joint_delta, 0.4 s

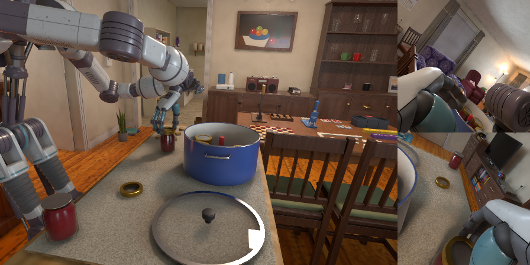R joints 100 -2 -107 80 103 -107 -157, 556 136 118, -1 -1 -100, -50 -87 1, 66, tips 22 15 153, 34 101 155, 9 101 154. L joints 13 45 10 104 118 -55 7, 599 332 264, -1 -97 -25, -98 6 -16, 85, tips 21 -5 153, 33 -110 154, 9 -110 154. Torso joints 531. Base. Camera 838 -847 442, -13 94 -32, 99 15 4

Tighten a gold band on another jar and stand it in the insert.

R497499499499496503500485t499506500i500496500m500496499 L501500500499500500500499t500500500i500500500m500500500 B500500500
